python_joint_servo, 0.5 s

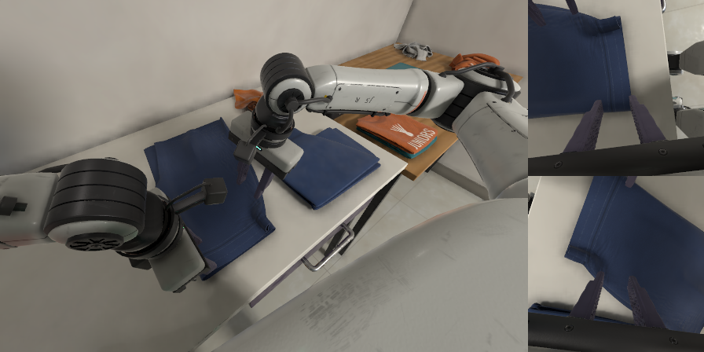R joints 80 51 -77 124 -101 86 136, 423 -157 899, 21 15 -97, 88 40 25, 42. L joints 99 19 -99 125 82 -74 25, 331 -7 880, 15 -15 -98, -98 -15 -13, 47. Torso joints 315. Base. Head -29 49. Camera 139 -37 1281, 58 -32 -75, -48 -88 0
right.servo_j([1.400, 0.898, -1.340, 2.160, -1.756, 1.496, 2.381])
right.gripper.move(0.042)
left.servo_j([1.722, 0.336, -1.725, 2.174, 1.438, -1.296, 0.438])
left.gripper.move(0.047)
torso.move(0.315)
base.move(0.000, 0.000, 0.000)
head.move(-0.500, 0.848)

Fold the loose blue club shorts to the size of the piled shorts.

right.servo_j([1.323, 0.940, -1.365, 2.337, -1.725, 1.472, 2.771])
left.servo_j([1.706, 0.327, -1.744, 2.202, 1.401, -1.290, 0.480])
left.gripper.move(0.043)
torso.move(0.316)
head.move(-0.497, 0.848)
